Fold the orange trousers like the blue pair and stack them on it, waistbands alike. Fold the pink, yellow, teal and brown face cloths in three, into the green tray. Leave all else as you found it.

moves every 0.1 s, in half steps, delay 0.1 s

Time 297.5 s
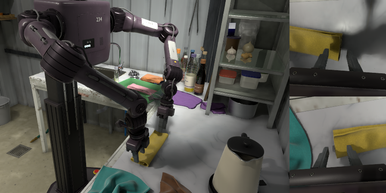C525 R501660441509598519543478587044e446544395 L529661495491598481543522588044e532549570

R498524506 L494524498
R499524504 L496522499
R498524503 L496522499
R497520500 L497520500
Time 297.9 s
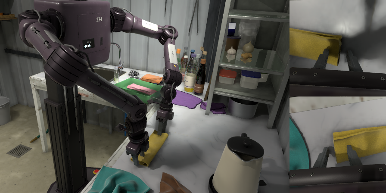C525 R501666442509598520543478587044e448548397 L528666495491598481543522588044e532552568

R497510500
L497502500
hold
hold
R497502500500500500497 L497502500500500500497
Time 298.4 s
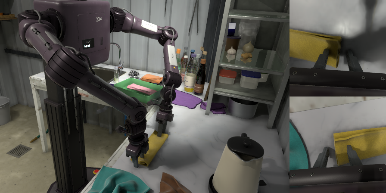C525 R501667442510598519543478587044e448549397 L528667495491598481543521588044e532553567

R499502502
L496502499
hold
R498500499501500498497 L497502498500500500497
hold
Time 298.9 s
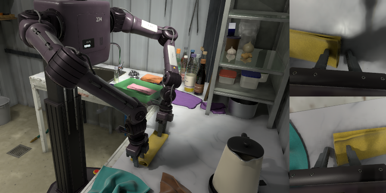C525 R501667442510598519543478588038e448549397 L528667495491598481543521588039e532553567

R498500499500500500497 L497500500499500502497
hold
R498500499500500500497 L499500502500500500497
hold
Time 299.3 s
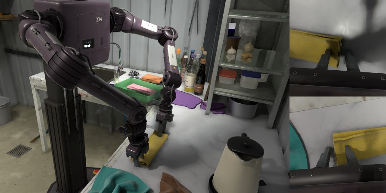C525 R501667442510598520543478587033e448549397 L528667494490598480543522588033e532553567

R497500498500500500497 L499500502501500498497
hold
R497500498498500499497 L499500502500500500497
hold
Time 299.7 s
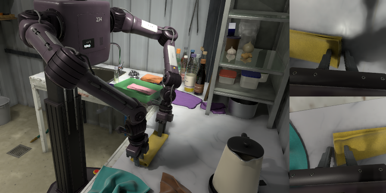C525 R501667442510597520543477587027e447549397 L528667494490598480543522587028e532553567

R497500500499500502497 L500502503501500498497
hold
R498500499500500500497 L500500503503500500497
hold
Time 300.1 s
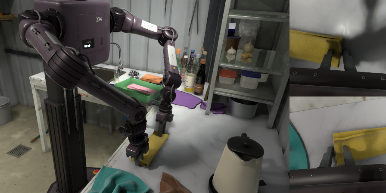C525 R501667442510597520543478587023e448549397 L528667494490598480543522587024e532553567

R497502498500500500497 L500502503501500498497
hold
R497500498497502500497 L499500504501500498497
hold
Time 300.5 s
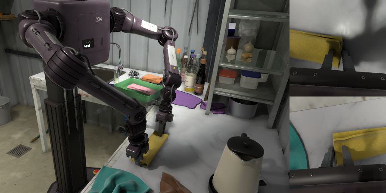C525 R501667442510597521543477587018e447549397 L528667494490598480544522587020e532553567

R497502498499500502497 L500502503502498501497
L500502503
R497502498500500500497 L500502503501500498497
hold
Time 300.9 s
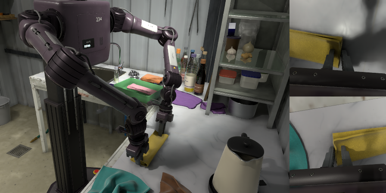C525 R501667442510597520543478587014e447549397 L528667494490598480543522588016e532553567

R497502498497500500497 L500502503501500498497
hold
R497502498499500502497 L500502503501500498497
R497502498500500500500
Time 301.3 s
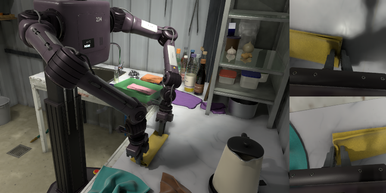C525 R501667442510597520543478587010e448549397 L528667494490598480543522587013e532553567

R497502498500500500497 L499502502500500500497
R496502499500500500500 L497502500
R497504500501500498500 L497504500499500502500
L497504498
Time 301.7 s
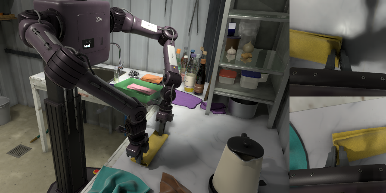C525 R502667442510597521543477587007e447549397 L528667494490597480543523587011e532553568

R499502502504500498500 L497502498497500500500
R498502503504500498500 L497502498496500502500
R499502504504500498500 L497504498495500504497
R499504504507500498500 L495504496495500504500
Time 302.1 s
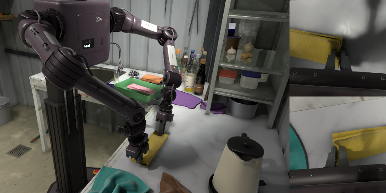C525 R502667443512597523543474587006e446550396 L528667494488597477543526586010e531553569

R499504504507500498500 L495502496493498502500
R499502504508500496500 L495502496493500502500
R499502507508500496500 L495502496492500504500
R499502507508500496500 L495504496492500504500
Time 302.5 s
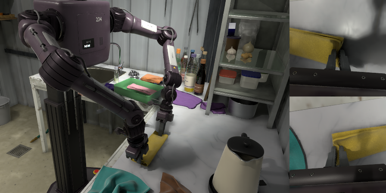C525 R502667443514595528542468585006e444550395 L527667493486595472542531585008e530554571

R501502506509500495500 L495504496492500504500
R501502506509500495500 L495502496491500505500e500500500
R501502506508500496500 L495502496494500505500
R499502507 L495502496
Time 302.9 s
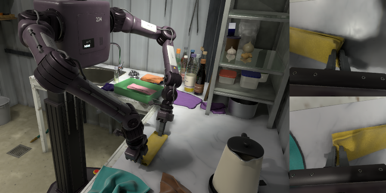C525 R502667444517592534541462583006e441552393 L527667493483593466541538583008e530553573

R499502507 L495502496
R499500507 L494502495
R501500506
R501500506 L494500495
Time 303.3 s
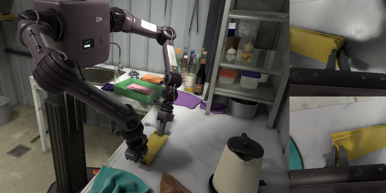C525 R502667444517592535541461582006e441552393 L527667492483592466541538583008e530553572

hold
hold
hold
R500494503 L497494498
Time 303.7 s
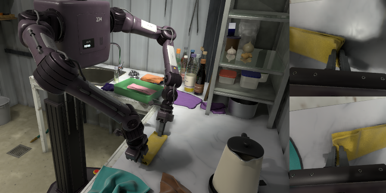C525 R503667445517592535541461582006e441552393 L527667492483592466541538583008e530553572

R500486503497500500500 L498488499501500498500
R499482502 L500484497502500497500
R499482502497498500500 L498482499
R500484500 L498482499503500500500
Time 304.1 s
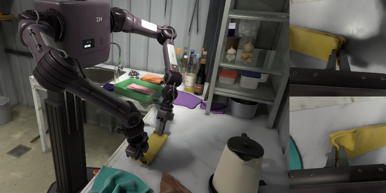C525 R503664445517593533541463583006e441550393 L527664491484593467541537583007e530552573

R500482500498500503500 L501480498504500498500
R508470493495500504500 L508470496505500496500
R517456491492498504500e521466506 L515460491508498496500
R520452487491498505500e525462510 L519454489509498495500
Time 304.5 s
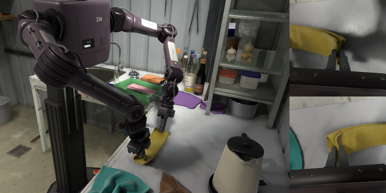C525 R505657444515594530541467585006e444545393 L529658490486595471541532585007e531549572

R520452487491498505500e524468511 L517452491511500496500
R520454487490500503500e520468510 L517452491511500496500
R520454487490500503500 L519452489508498496500
R524452488492498504500 L521452489508498496500
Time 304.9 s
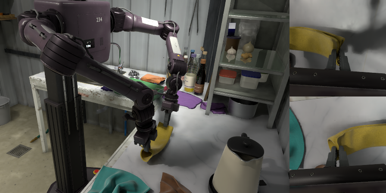C525 R510647441511597523542475587006e448537395 L534647488489597477541525588007e533544569

R531450486494496505500 L526450490507498498500
R534450486495496504500 L529450489507498498500
R532450484493498502500 L530452490505498496500
R532450484493498502500 L530450488505496496500
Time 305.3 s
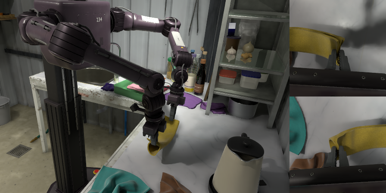C525 R518636438508598518540480589006e452530398 L540637486492598482540520589007e535539566

R530454488496498502500 L526454490507496498500
R516472492497498500500 L515472494
L502490497
hold
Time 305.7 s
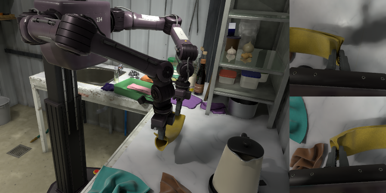C525 R522630436507598516539482590006e454527401 L544630484493599484539517590007e535536563

hold
L497498500
hold
L496498502
hold
R496498499
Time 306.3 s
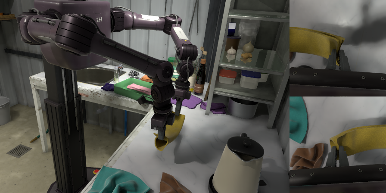C525 R522630436507598516539482590006e454527401 L544630484493599484539517590007e535536564

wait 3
B500500501
B500500506
B500500514
B500500522
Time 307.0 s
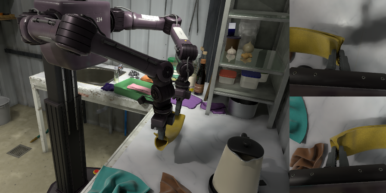C525 R523630437507598516538482591006e456527401 L544630486493599484538517591007e534536566

B500500529
B500500535
B500500542
B500500548
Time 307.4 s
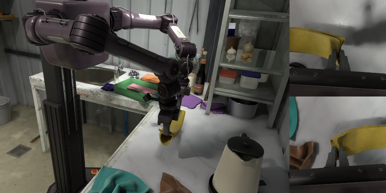C525 R530630448506598517529482594006e468527406 L546630498495599484529517594007e528536578

B500500554
B500500559
B500500564
B500500569
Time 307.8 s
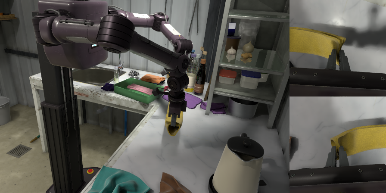C525 R539630468503598518513482598006e486527417 L547630521497599483512517598007e514536597

B500500573
B500500576
B500500578
B500500579
